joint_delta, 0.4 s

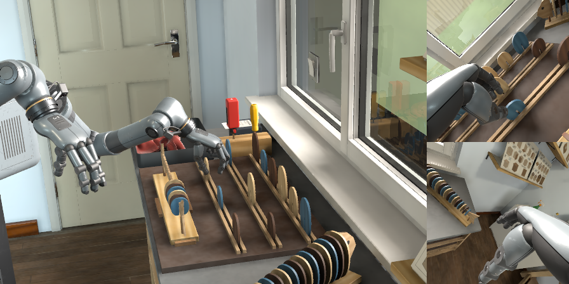R joints 80 61 -42 90 -111 92 -139, 605 -135 1209, 0 0 -100, 100 0 0, 96, tips 17 -13 122, 29 106 123, 6 107 125, -18 107 121. L joints -17 37 21 127 21 -79 34, 437 515 954, 9 6 -99, -83 -55 -11, 26, tips 17 -26 124, 25 -69 124, 6 -68 124, -13 -40 66. Torso joints 662. Base. Camera 1607 -946 1727, -58 73 -34, 79 61 -5

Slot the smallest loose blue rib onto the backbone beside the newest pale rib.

R500500500501500500500500 L534471436425372504601501t500500500i500500500m500500500r500501500 B500500500
